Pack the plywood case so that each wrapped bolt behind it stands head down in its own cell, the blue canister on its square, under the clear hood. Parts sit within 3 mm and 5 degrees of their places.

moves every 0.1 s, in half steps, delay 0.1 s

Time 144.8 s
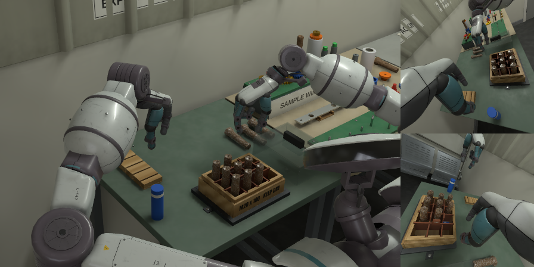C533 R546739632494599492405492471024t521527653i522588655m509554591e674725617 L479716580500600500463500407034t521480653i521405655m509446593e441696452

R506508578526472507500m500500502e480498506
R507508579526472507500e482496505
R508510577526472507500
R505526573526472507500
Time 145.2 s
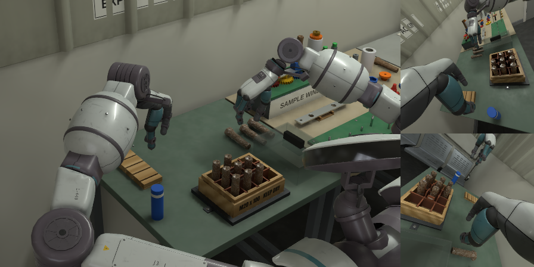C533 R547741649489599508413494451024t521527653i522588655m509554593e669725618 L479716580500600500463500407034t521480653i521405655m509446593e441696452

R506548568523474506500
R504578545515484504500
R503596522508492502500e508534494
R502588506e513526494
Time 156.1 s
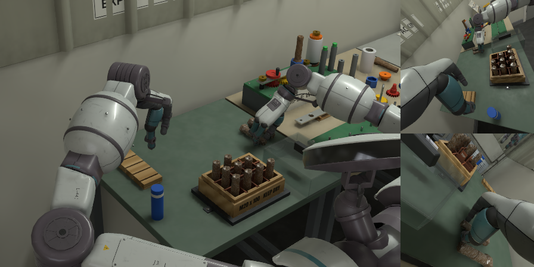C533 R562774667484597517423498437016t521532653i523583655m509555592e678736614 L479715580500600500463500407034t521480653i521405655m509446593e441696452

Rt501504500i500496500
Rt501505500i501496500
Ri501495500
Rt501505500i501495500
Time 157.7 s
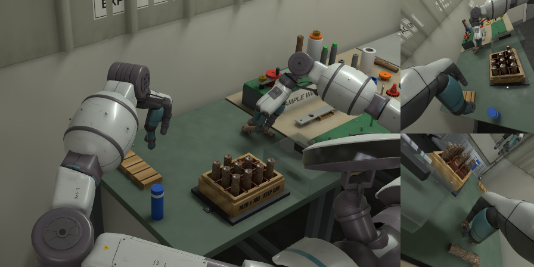C533 R562758667484597517423498437007t521538653i524576655m509554583e676729616 L479716580500600500463500407034t521480653i521405655m509446593e441696452

R498406501496510498500t502519494m500501497
R497400499492518498500e486462507
R496394493489524498500e487456506
R496398483488528496500e491462504
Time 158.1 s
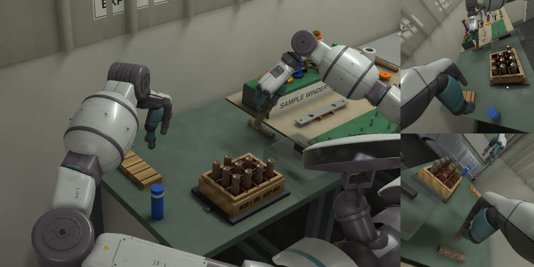C533 R562738667486598514417496444008t521538653i524576655m509555579e673722617 L479716580500600500463500407034t521480653i521405655m509446593e441696452

R493426454485530496500e511472498
R490458423485530496500
R486484403485530496500
R484494396486528497500
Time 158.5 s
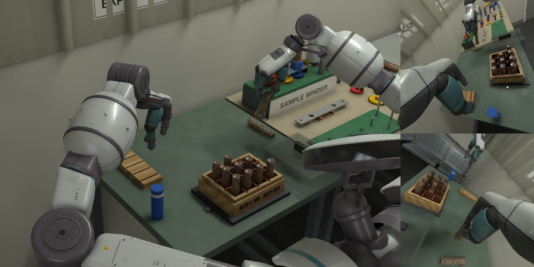C533 R560725655492599506407495464008t521538653i524576655m509555579e677718616 L479716580500600500463500407034t521480653i521405655m509446593e441696452

R485500395486528497500
R486502392484526498500e539494486
R487502393484526498500
R485502395486528497500
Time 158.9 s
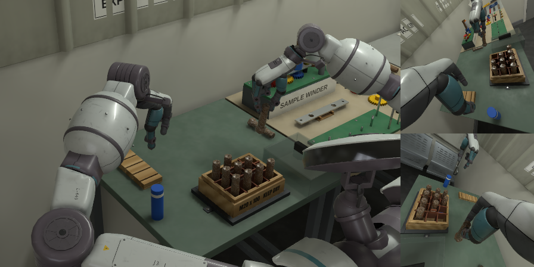C533 R557725633495600498401495484008t521538653i524576655m509555579e684717614 L479716580500600500463500407034t521480653i521405655m509446593e441696452

R485502395485528496500
R485502397483526497500
R489500414487522499500
R492498438492516498500
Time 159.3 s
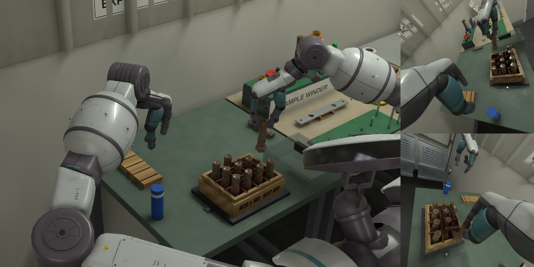C533 R554726611497599489400497504008t521538653i524576655m509555579e686716613 L479716580500600500463500407034t521480653i521405655m509446593e441696452

R497498466494508499500
hold
hold
hold
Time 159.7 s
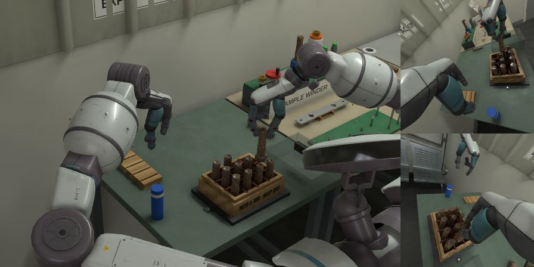C533 R553726605497599486400498509008t521538653i524576655m509555579e686716613 L479716580500600500463500407034t521480653i521405655m509446593e441696452

R499500503503500501500
R498502504507500500500
R498504504509500499500e504494499
R499506503507500500500
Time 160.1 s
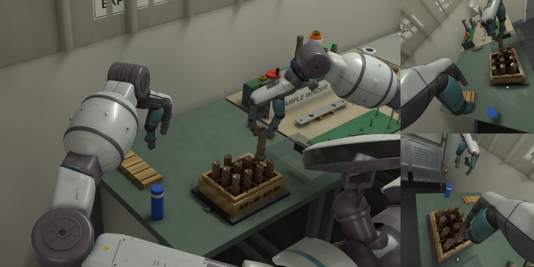C533 R553727605497599489400498509008t521538653i524576655m509555579e686716613 L479716580500600500463500407034t521480653i521405655m509446593e441696452

R501516502
R502530499
R500538500
R500536500
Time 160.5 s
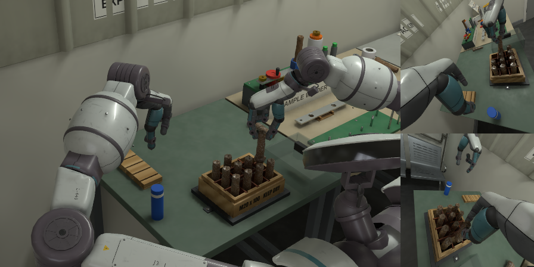C533 R553731606497600491400498509008t521538653i524576655m509555579e688717612 L479716580500600500463500407034t521480653i521405655m509446593e441696452

R501524497
R500512493
R499510496
R500518500
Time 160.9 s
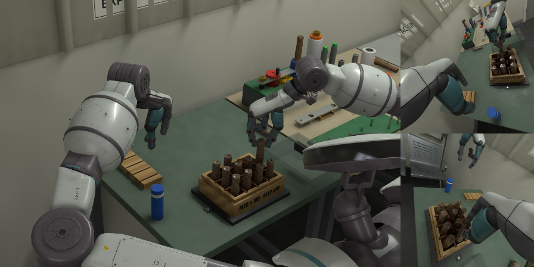C533 R553736605497600491400497509008t521538653i524576655m509555579e689719612 L479716580500600500463500407034t521480653i521405655m509446593e441696452

R501526509496500501500
R500530514488500501500
R501530516484500501500e511508495
R500530514482500502500
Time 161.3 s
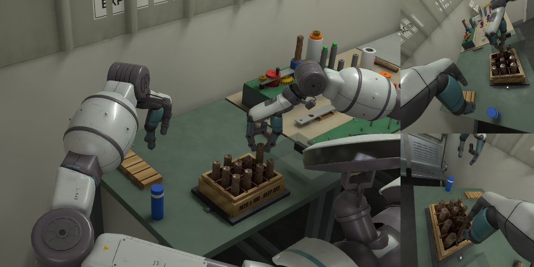C533 R553742607496599486400498509008t521538653i524576655m509555579e690721611 L479716580500600500463500407034t521480653i521405655m509446593e441696452

R500530514483500504500
R501532512485500503500
R501522509491500501500
R501512502t504519495m500500499
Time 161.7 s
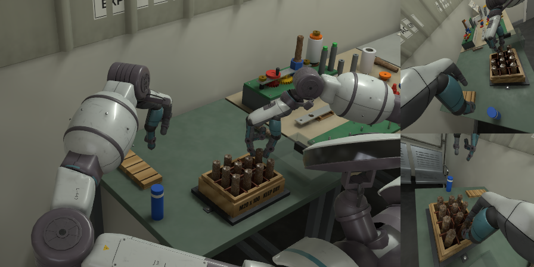C533 R553749609495597475401497510008t520538653i524576655m509555579e692724610 L479716580500600500463500407034t521480653i521405655m509446593e441696452

hold
hold
hold
hold
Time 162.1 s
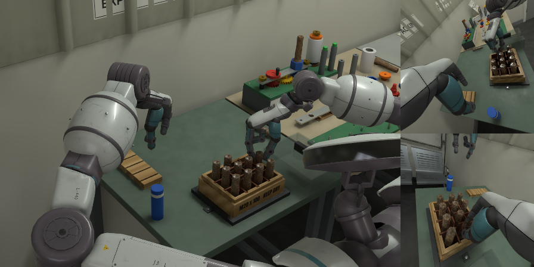C533 R553750609495597474401497510008t521538653i524576655m509555579e692724610 L479716580500600500463500407034t521480653i521405655m509446593e441696452

R500500500t502514496i502486496
R500502500t501505499i501495499
Rt500499500i500500499
R500494500i500501500
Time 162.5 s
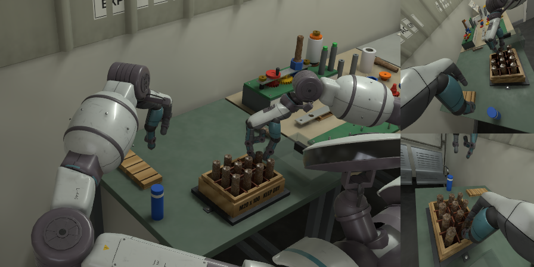C533 R553750609495597475401497510009t521537653i524577655m509555579e692724610 L479716580500600500463500407034t521480653i521405655m509446593e441696452

R500468500
R501438504t500499500i500501500
R506432527506492501500t500497500i499502500
R512444554511482502500t500494500i499506500m500499503
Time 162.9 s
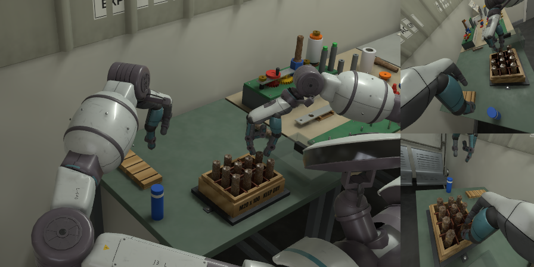C533 R553742610495597475400497509011t521536653i523578655m509555578e690722611 L479716580500600500463500407034t521480653i521405655m509446593e441696452

R519474579515474504500t501492500i499509500m500500505e487492506
R523496593518470505500m500498509e489498505
R526508598521468506500t500497500m500499509e491504504
R525508596521468506500m499500507e483508507
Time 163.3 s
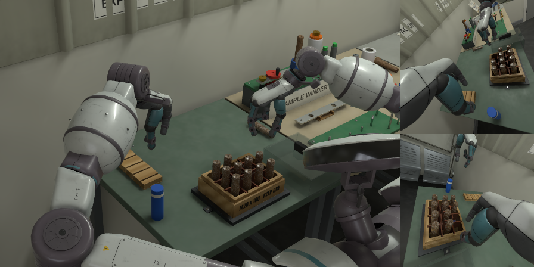C533 R557737627495599485401493489022t522528653i522587655m509554586e688722612 L479716580500600500463500407034t521480653i521405655m509446593e441696452

R525508596522468505500m499501504e481506508
R525508596522468505500m500501503e479502509
R526508598522468505500
R526508598521468506500
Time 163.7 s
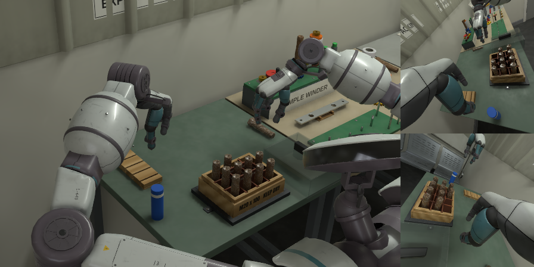C533 R563739648492600499407492465024t521527653i522588655m509554592e683723614 L479716580500600500463500407034t521480653i521405655m509446593e441696452

R526508598522468505500
R525512596522470505500
R522526591522472505500
R521548582519474504500e471508507
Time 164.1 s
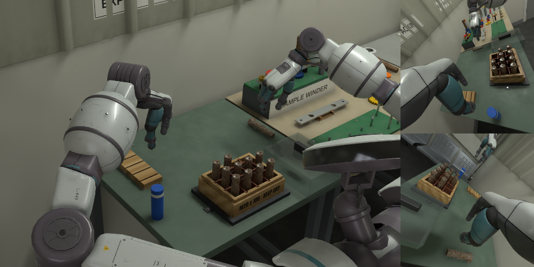C533 R568741669486598511417494444024t521527653i522588655m509555593e676725616 L479716580500600500463500407034t521480653i521405655m509446593e441696452

R515576555514482503500e489516502
R507594524e505528497
R503590505e511530495
R500564500502500499500
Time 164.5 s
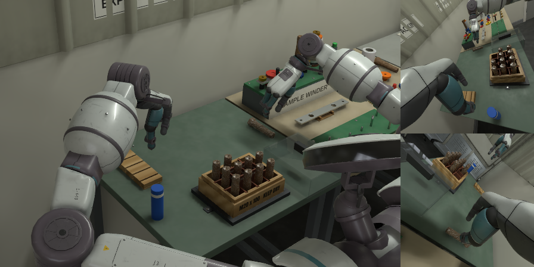C533 R570757679483597516424497435024t521527653i522588655m509555593e675730616 L479716580500600500463500407034t521480653i521405655m509446593e441696452

R499534498
R499512498
hold
hold
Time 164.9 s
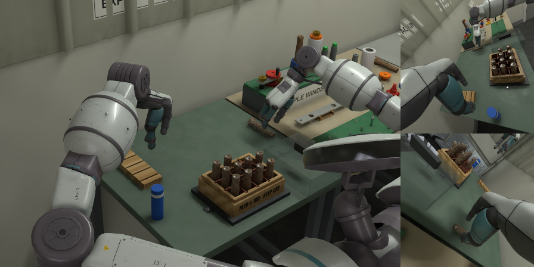C533 R570764679483597517424498435024t521527653i522588655m509555593e676731616 L479716580500600500463500407034t521480653i521405655m509446593e441696452

R500524500t500505500i500495500
R500548500t500506500i501493500
R498558501t500506500i501493500
R498546501t500505500i501493500
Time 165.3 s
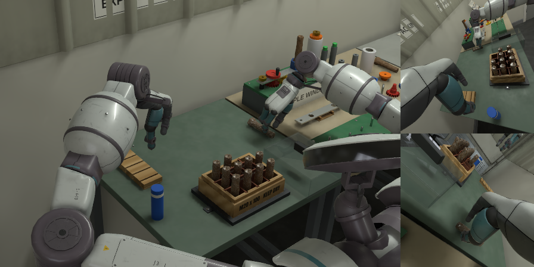C533 R570771679483597516424498435015t521533653i523582655m509555593e676734615 L479716580500600500463500407034t521480653i521405655m509446593e441696452

R498528501t500504500i501493500
Rt500505500i501493500
R500506500500498500500t500505500i500499500
Rt501505498i501494498
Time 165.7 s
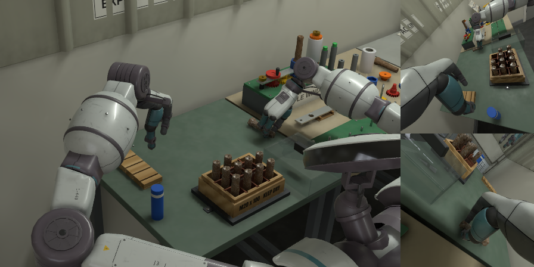C533 R570774679483597517424498435010t521536654i524577656m509555593e676735615 L479715580500600500463500407034t521480653i521405655m509446593e441696452

Rt501511497i502487496m500500497
Rt502517494i503480493m500499496
Rt502519494i503479493m500500496
Rm500500496
Rm500500496
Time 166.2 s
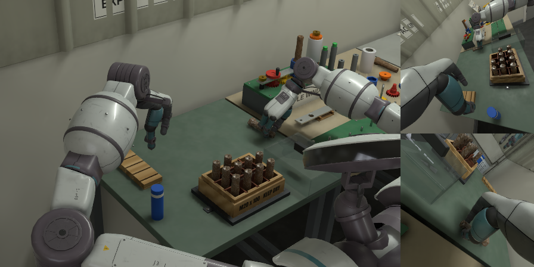C533 R570774679482597516425498434008t521537653i524575655m509554588e676736615 L479716580500600500463500407034t521480653i521405655m509446593e441696452

Rm500500496
hold
Rm500500496
R501500502
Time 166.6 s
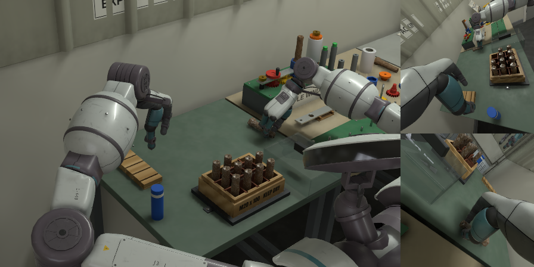C533 R570774679482597516425497434008t521537653i524575655m509555584e676736615 L479716580500600500463500407034t521480653i521405655m509446593e441696452

R501474502m500500496e499484503
R500442500e498474504
R499416498t502517495i503482494m500501498e494468506
R499404498t502519495i503480494e490468507
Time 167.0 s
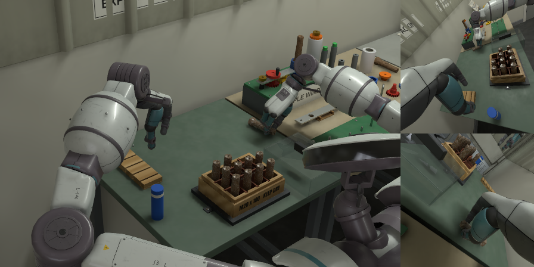C533 R570767679483597516425498434008t521537653i524575655m509555579e675731616 L479716580500600500463500407034t521480653i521405655m509446593e441696452

R500404500500502500500i503480493e488466508
R500404500499504498500e486464507
R500400500494512499500i503481493e484460508
R497392499492520498500
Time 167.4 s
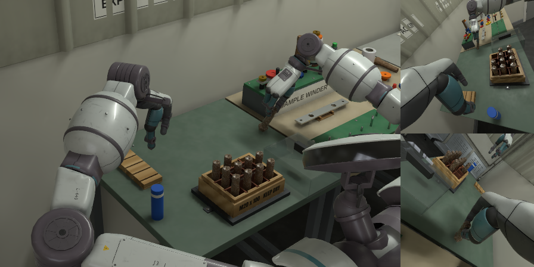C533 R570747679484597516423498436008t521537653i524574655m509556579e672724617 L479716580500600500463500407034t521480653i521405655m509446593e441696452

R494392487488526496500
R487404470485530496500
R475436440485532496500e517478496
R466470412487530494500e534494490
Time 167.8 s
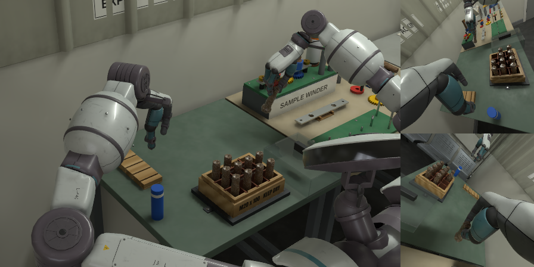C533 R568727675489599509412495453008t521537653i524574655m509556579e672717618 L479716580500600500463500407034t521480653i521405655m509446593e441696452

R462492396488528496500e538502489
R461500394486528497500e534502490
R461502394486528497500e528502491
R461502394486528497500e522500493
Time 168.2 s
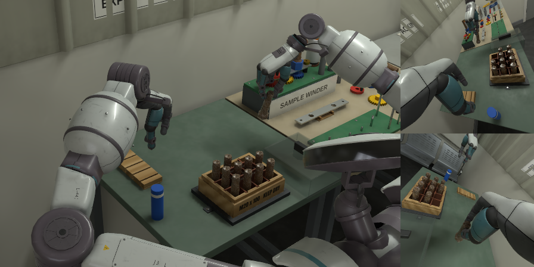C533 R560725653494600502404495473008t521537653i524574655m509556579e678717616 L479716580500600500463500407034t521480653i521405655m509446593e441696452

R460502392484528498500e520498494
R461500394484528498500e508494497
R461500394486526497500e500494500
R461500398486526497500e498494501
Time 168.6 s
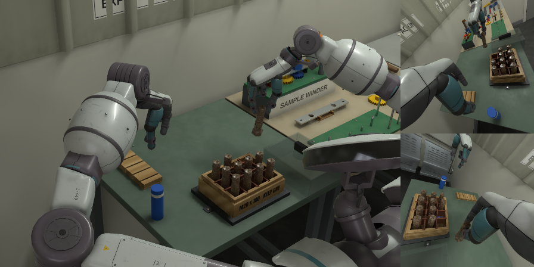C533 R552725631497600493400496494008t521537653i524574655m509556579e680716615 L479716580500600500463500407034t521480653i521405655m509446593e441696452

R468502416489522498500e492494503
R477500436492516498500e492496503
R488498464496510501500e494500502
R497498488
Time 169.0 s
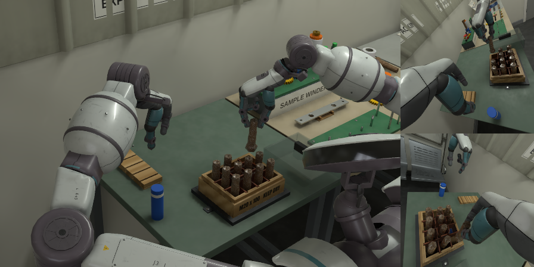C533 R546726614497599487400498509008t521537653i524574655m509556579e679715616 L479716580500600500463500407034t521480653i521405655m509446593e441696452

R500498500498500501500
hold
hold
R498502504503500498500
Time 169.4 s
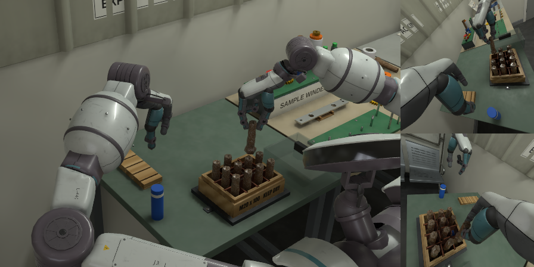C533 R546726614497599486400498510008t521537653i524574655m509556579e679716616 L479716580500600500463500407034t521480653i521405655m509446593e441696452

R497508507507500496500
R499520506
R498532501504500499500
R500538500e514506496
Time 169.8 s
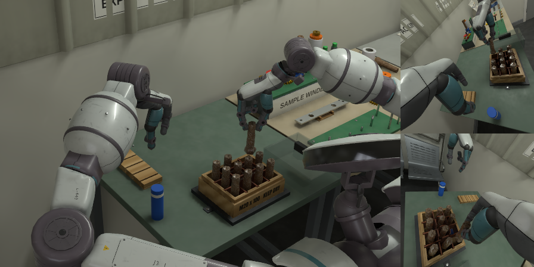C533 R545729615499599489400500510008t521537653i524574655m509556579e678717616 L479716580500600500463500407034t521480653i521405655m509446593e441696452

R502536499
R502524496
R500514493
R499512496
